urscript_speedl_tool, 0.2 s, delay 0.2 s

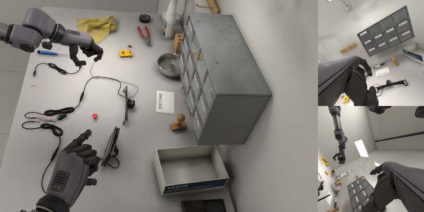R -74 621 401, 53 49 70, -11 -77 63, 72, tips 15 -12 123, 26 105 125, 5 44 75, -11 40 66, -27 38 59. L -146 718 858, 36 93 -7, -89 32 -34, 15, tips 16 -25 108, 23 -68 109, 5 -44 74, -11 -40 66, -27 -38 60. Base. Camera 934, 10 72 68, 99 -14 0

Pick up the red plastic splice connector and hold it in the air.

speedl(in_tool([0.039, -0.073, 0.046, 0.00, 0.00, 0.00]), a=5) # right
rq_move(65) # right
set_thumb([0.000, 0.000, 0.000]) # right
set_index([0.000, 0.000, 0.000]) # right
set_middle([0.000, 0.000, 0.000]) # right
set_ring([0.000, 0.000, 0.000]) # right
set_little([0.000, 0.000, 0.000]) # right
speedl(in_tool([-0.017, 0.030, 0.087, 0.00, 0.00, 0.00]), a=5) # left
rq_move(214) # left
set_thumb([0.000, 0.000, 0.000]) # left
set_index([0.000, 0.000, 0.000]) # left
set_middle([0.000, 0.000, 0.000]) # left
set_ring([0.000, 0.000, 0.000]) # left
set_little([0.000, 0.000, 0.000]) # left
set_base([0.000, 0.000, 0.00])
